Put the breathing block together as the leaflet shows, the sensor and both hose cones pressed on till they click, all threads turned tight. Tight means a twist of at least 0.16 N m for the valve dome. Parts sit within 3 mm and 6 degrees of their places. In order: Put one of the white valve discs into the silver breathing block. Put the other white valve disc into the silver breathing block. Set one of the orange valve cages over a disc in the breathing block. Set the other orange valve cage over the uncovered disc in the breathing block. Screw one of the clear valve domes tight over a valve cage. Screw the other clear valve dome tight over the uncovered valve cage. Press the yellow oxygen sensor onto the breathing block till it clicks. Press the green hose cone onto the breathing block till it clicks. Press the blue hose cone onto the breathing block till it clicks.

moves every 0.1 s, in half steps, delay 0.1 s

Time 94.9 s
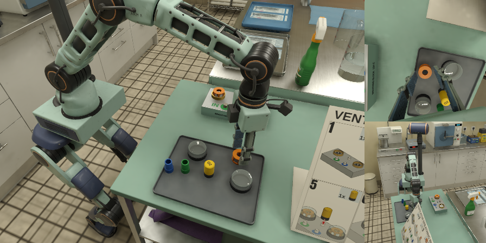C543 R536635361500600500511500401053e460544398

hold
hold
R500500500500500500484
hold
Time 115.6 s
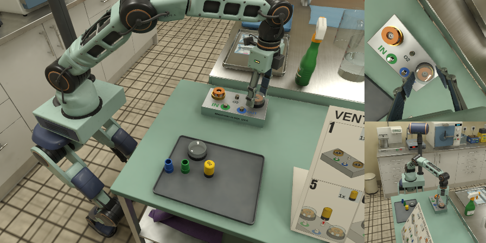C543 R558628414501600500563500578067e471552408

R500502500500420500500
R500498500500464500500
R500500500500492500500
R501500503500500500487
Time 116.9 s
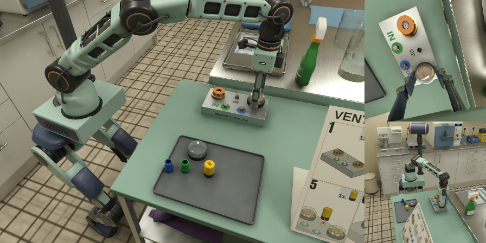C543 R558628414500600500552500585057e471553407

R501500503503612499500
R501500503501612498500
R501500503501610498500
R501500503501610498500
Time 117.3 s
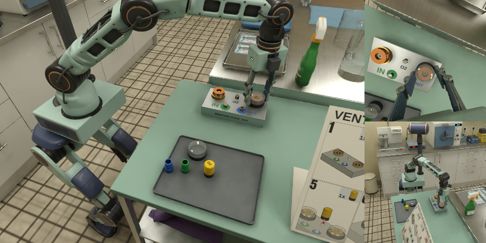C543 R558628414500600500598500519057e471552411

R501500503501612498500
R503500504501610498500
R503500504501610498500
R503500504499610497500
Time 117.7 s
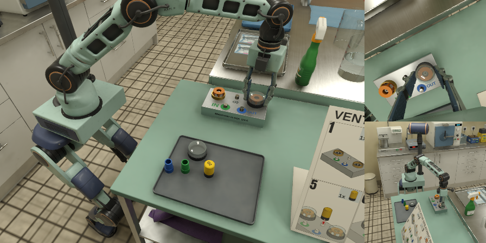C543 R558628414500600500580501440057e471551415

R503500504499610497500
R503500504499610497500
R504500502501610498500
R504500502500610500500
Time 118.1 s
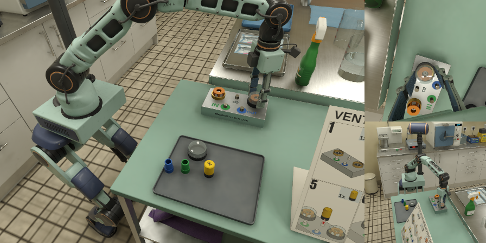C543 R558628414500600500510500400057e471550418

R504500502500608500500
R504500502499610497500
R504500502499610497500
R504498502501612498500
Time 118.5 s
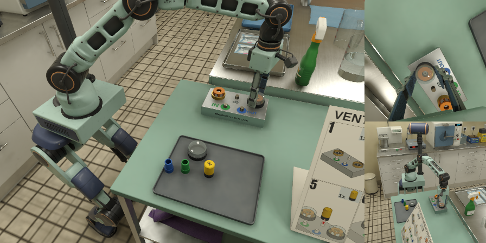C543 R558628414500600500433500426057e471551423

R502498501501610498500
R502498501499610497500
R502498501499610497500
R502498501501610498500
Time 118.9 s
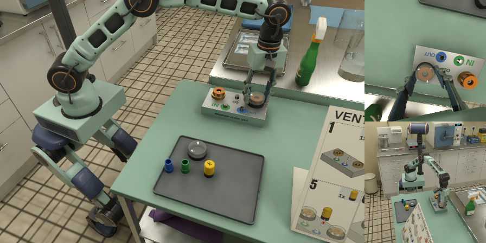C543 R558628414499600500400499499057e472551427

R502498501499610497500
R502498501499610497500
R501498503499610497500
R501498503499606497500
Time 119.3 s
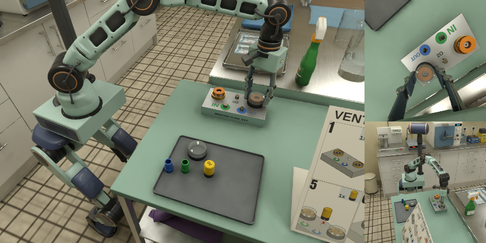C543 R558628414499600500433499574057e472552430

R501498503499590497500e501504525
R501498503498572499500
R501498503500554500500
R501498503500542500500
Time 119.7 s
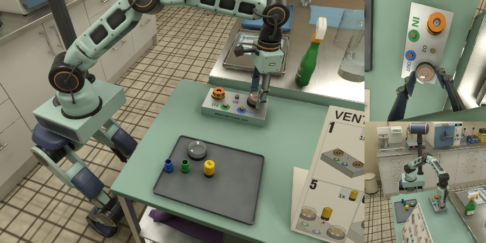C543 R558629414500600500494500600057e473553434

R501498503498524499500
hold
hold
R500500500500500500500
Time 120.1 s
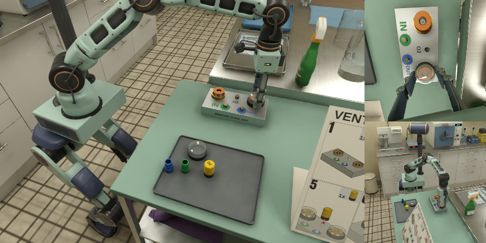C543 R558629414500600500514500599057e473554435

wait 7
R500500500500500500513
hold
hold
hold
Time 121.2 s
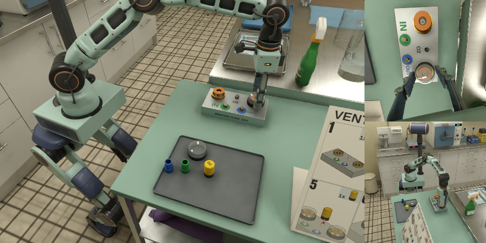C543 R558629414500600500513500599068e473554435

hold
hold
R499484502
R499468502500498500500
R498450499498482499500
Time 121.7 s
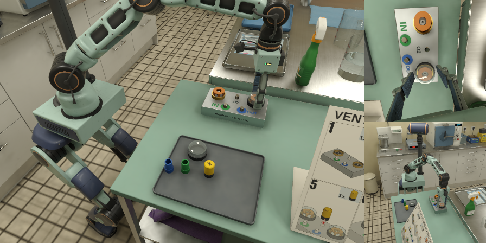C543 R558627414500600500513500599070e473553435

R495440496500462500500
R486436489499434502500
R477438480499410502500
R466446470499400502500
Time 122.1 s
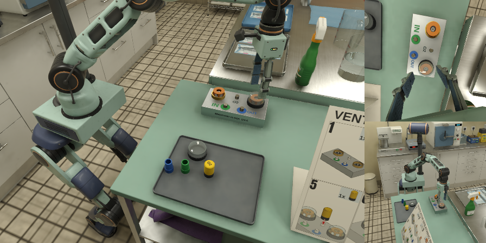C543 R556615413500600500484500599070e471550432

R456458458499396502500
R449472453499398502500
R447482450499396502500
R447494450499398502500
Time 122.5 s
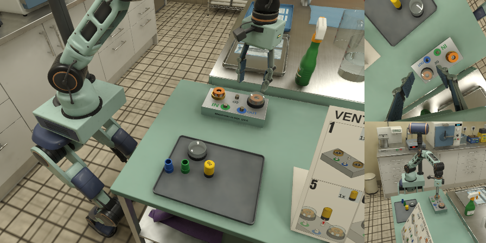C543 R547606405500600499420501560070e462541427

R445502449499398502500
R445508449499396502500
R446514451499398502500
R448520452499398502500
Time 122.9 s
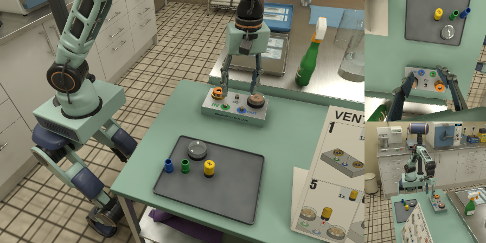C543 R535606394501600500401501487070e451532421

R448524452499398502500
R448530451499396502500
R449532453499396502500
R450534456499396502500
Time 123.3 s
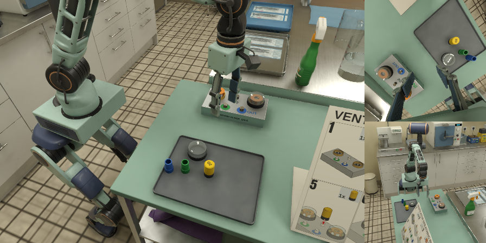C543 R524611384501600500438501421070e442528415

R452538457499396502500
R454540458499398502500
R457540461499402502500
R461536466499412502500
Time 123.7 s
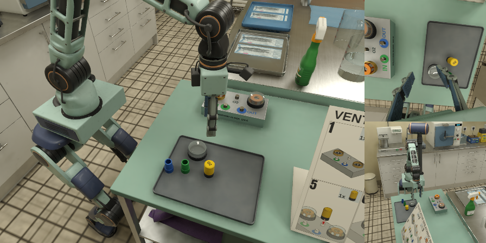C543 R513619374501600500511500401070e437526410

R469530472499430502500
R480522481498452499500
R489516490500468500500
R495506496500484500500
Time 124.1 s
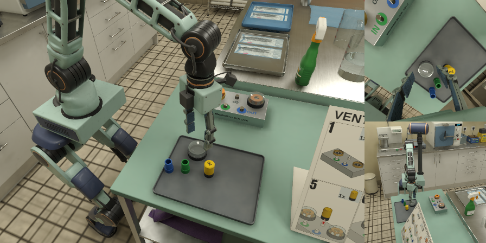C543 R506626368500600500560500420070e434525407

hold
hold
R500500500
R500504500
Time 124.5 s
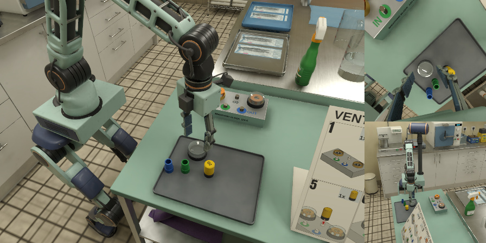C543 R506627368501600500566500425070e434525407

R500518500
R498534499
R501540498
R500538500
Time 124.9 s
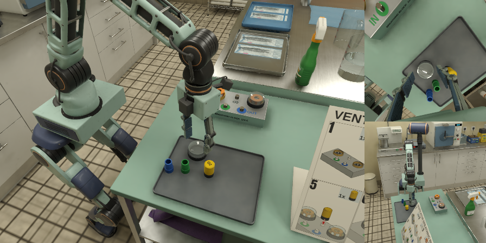C543 R505631368500600500566500425070e435526406

R500534500
R500528500
R500516500
R500504500
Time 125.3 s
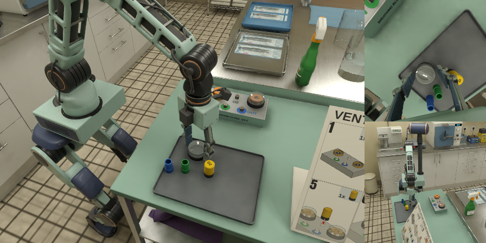C543 R505638368500600500566500425070e438527404

hold
R500498500499500502484
R500500500
R500500500500500500500
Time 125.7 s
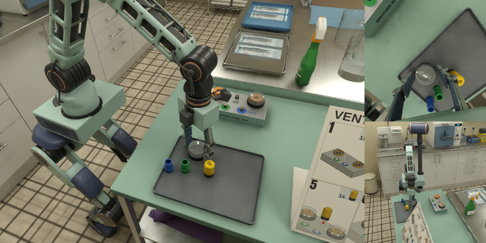C543 R506639368500600500566500425068e438527404

hold
hold
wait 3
R499486502500494500500
R500470509500482500500
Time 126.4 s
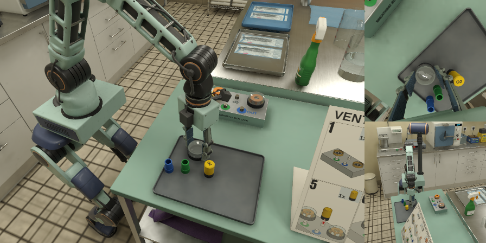C543 R505639368500600500566500425057e438527404

R500458527500460500500
R499454548500436500500
R500452573500414500500
R506454594499398502500
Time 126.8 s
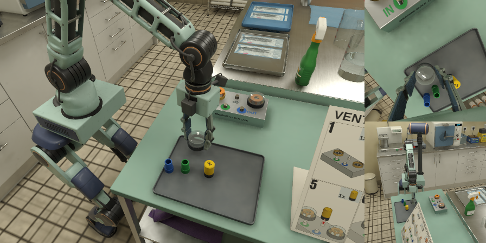C543 R505631373500600500585499447057e433525407

R513462602499392502500
R520468605502390501500
R530474603502392501500
R540482602502392501500e521504517
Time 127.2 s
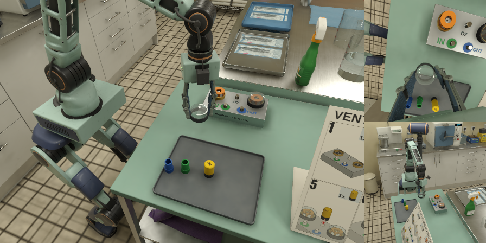C543 R508622395500600499597500524057e428522413

R552490599500390500500e537512511
R557494592500394500500
R553500575502410501500
R545504558503428499500
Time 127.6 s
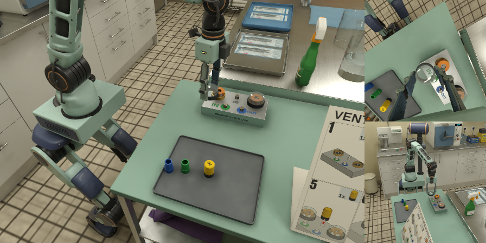C543 R519619416500600499548501587057e435524415

R533504538501448498500
R521504526501466498500
R510504512501484498500
hold
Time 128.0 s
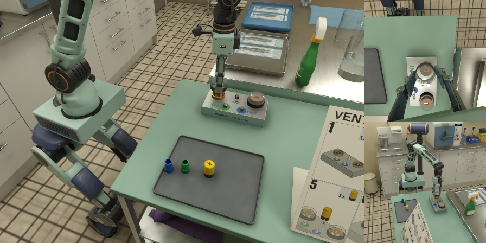C543 R526620425500600500508500600057e443528414

hold
hold
R498504499
R497508501
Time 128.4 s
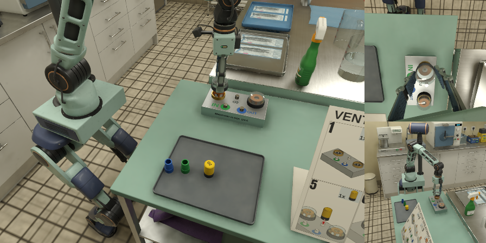C543 R527620426500600500506500600057e443528414

R498510499
R500510500
R500512500
R500512500
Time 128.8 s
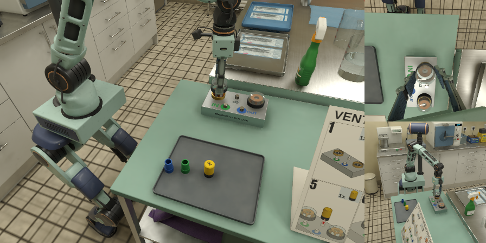C543 R526622426500600500507500600057e443528414

R500512500
R500510500
R500512500
R500512500
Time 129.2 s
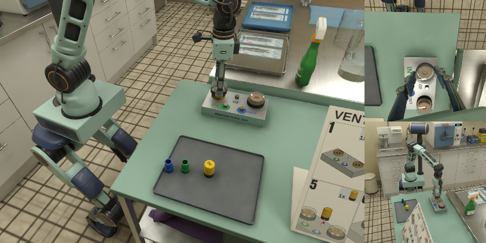C543 R526625426500600500507500600057e444529414

R500512500
R500510500
R500510500
R500510500
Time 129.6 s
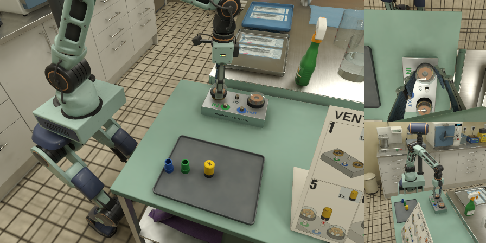C543 R526627426500600500507500600057e445529413

hold
R500500500
hold
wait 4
R499500502500546500500
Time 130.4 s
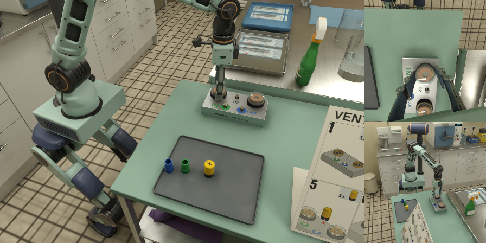C543 R526628425500600500507500600057e445529413

R499500502500592500500
R499500502500608500500
R499500502500610500500
R500500500500612500500
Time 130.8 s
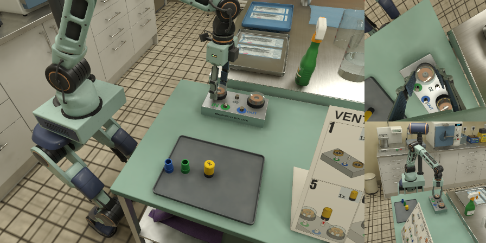C543 R526628426500600500566500575057e445529416

R500500500502610501500
R500500500502610501500
R498500499500610500500
R497500501500610500500
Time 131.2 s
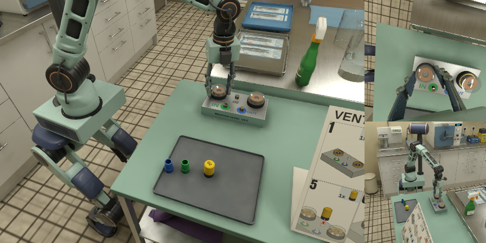C543 R527628426500600500600500501057e445529420

R497500501500610500500
R497500501500612500500
R497500501500610500500
R497500501500610500500
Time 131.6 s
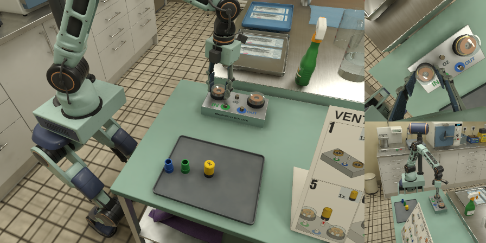C543 R527628426500600500568500427057e445528423

R497500501500610500500
R497500501500608500500
R497498501500610500500
R497498501500612500500
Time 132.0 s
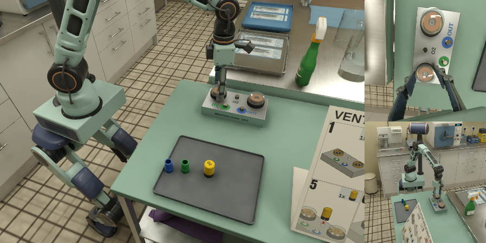C543 R527629425500600500492500400057e445528427

R497498501500612500500
R496498503500612500500e499502526
R496498503500610500500
R496498503500610500500
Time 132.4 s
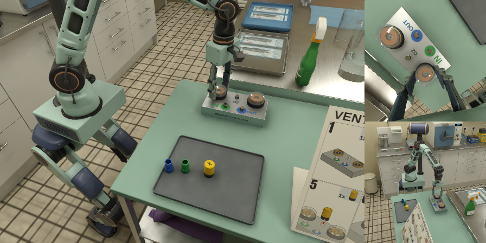C543 R527629425500600500420500439057e445529431

R496498503501610498500
R496498503501608498500
R498498504501610498500
R498498504501612498500
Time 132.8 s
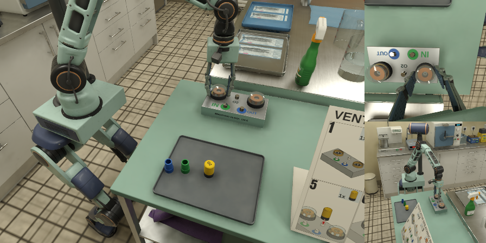C543 R527629425500600500402500518057e445529436

R499498502501612498500
R499498502501610498500
R499498502499610497500
R499498502499610497500
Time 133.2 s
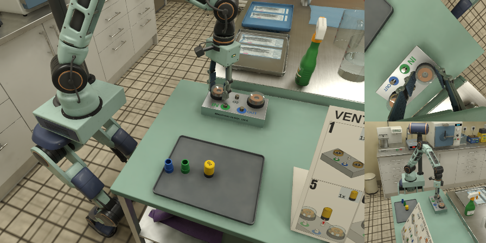C543 R526629425499600500448499585057e445530440

R499496502499602497500
R499496502498564499500
hold
hold
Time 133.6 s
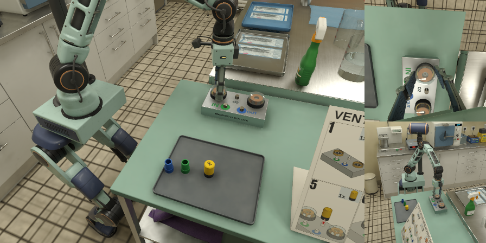C543 R526629425500600500505500600057e445531444

hold
R500500500500500500500
hold
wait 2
R500500500500500500510
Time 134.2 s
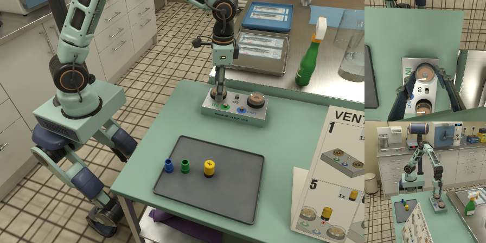C543 R526629425500600500505500600057e445531444

hold
hold
hold
R500498500500482500500
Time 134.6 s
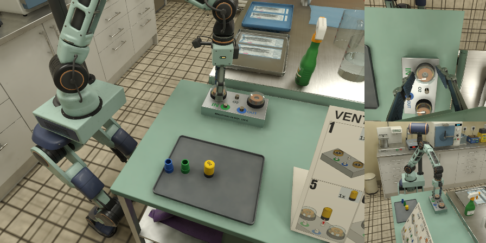C543 R526629426500600500506500600067e445531444

R500498500499440502500
R500498500497404501500
R499500502500392500500
R500500500500390500500
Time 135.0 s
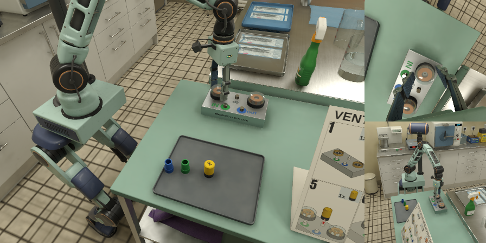C543 R526629426500600500456500590067e445531442

R501500498500390500500
R500500500499390502500
R499500502499390502500
R500500500500392500500
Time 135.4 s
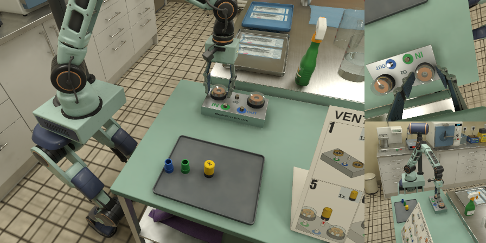C543 R526629426500600499404500528067e445529436

R500500500502392501500
R500500500501390503500
R500500500499390502500
R500500500500390500500
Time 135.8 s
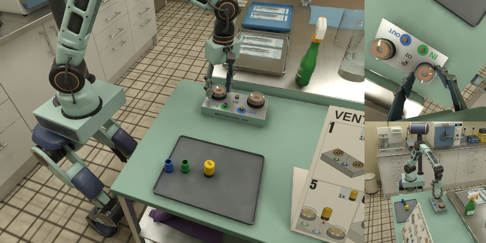C543 R526629426500600500414500449067e445529432

R500500500500390500500
R500500500500392500500
R500500500500392500500
R500500500500390500500e500500491
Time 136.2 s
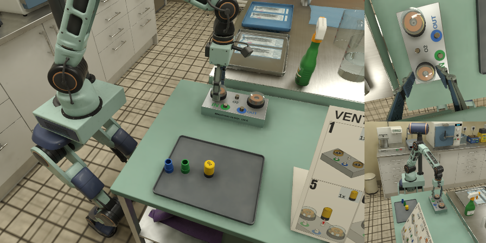C543 R526629426500600500480500402067e444528428

R500500500500390500500
R499500502499390502500
R500500500499392502500
R500500500500390500500
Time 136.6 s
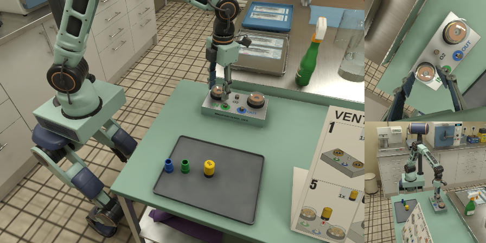C543 R526629426500600500558500419067e444528425

R500500500500390500500
R500500500500390500500
R500502500500390500500
R498500499500390500500
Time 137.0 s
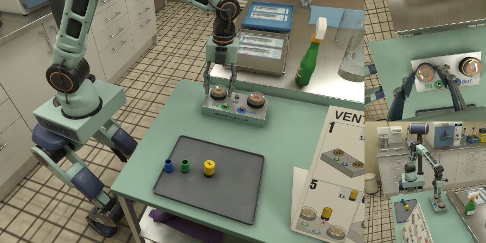C543 R526629426500600500599500488067e445529421

R500500500500390500500
R500500500500390500500
R500500500500390500500
R500500500500388500500
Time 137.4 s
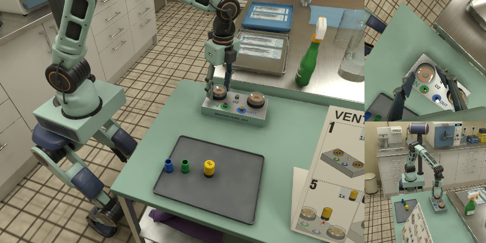C543 R526628426500600500576500565067e445529417

R500502500500390500500
R500500500500410500500
R500500500500450500500
R500500500500486500500
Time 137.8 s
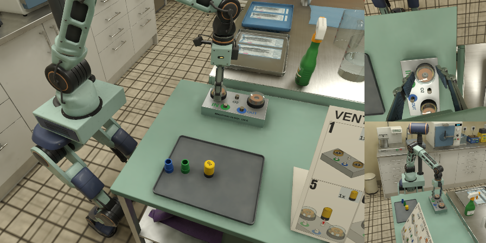C543 R526629426500600500514500599067e445530412

hold
R500500500500500500486
hold
hold
